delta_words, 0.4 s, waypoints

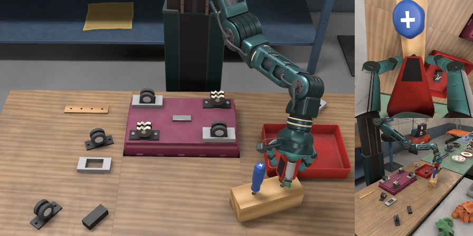R 283 956 736, 0 100 1, 25 -1 97, 62, tips 0 -38 152, 34 20 152, -34 20 152. Base. Camera 1096, -1 72 70, 100 1 0

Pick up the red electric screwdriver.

R tipaway 0 close 14t500508500i494497500m506496500 B500500500
